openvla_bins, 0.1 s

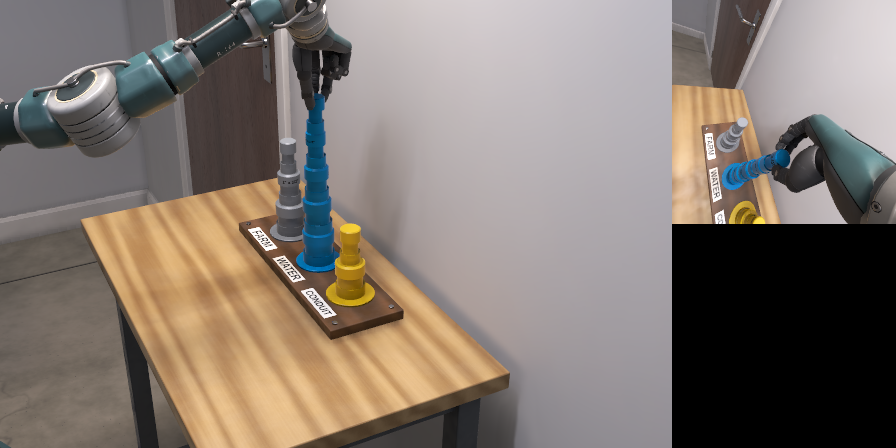R -34 -201 1398, 1 88 47, 34 -44 83, 21, tips 15 29 124, 23 63 125, 6 65 124, -10 43 56, -22 42 51. Base. Camera 796, -1 -88 -47

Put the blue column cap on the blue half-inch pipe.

128 128 128 128 128 128 40 126 116 132 129 135 130 128 134 130 128 128 128 128 128 128 128 128 128
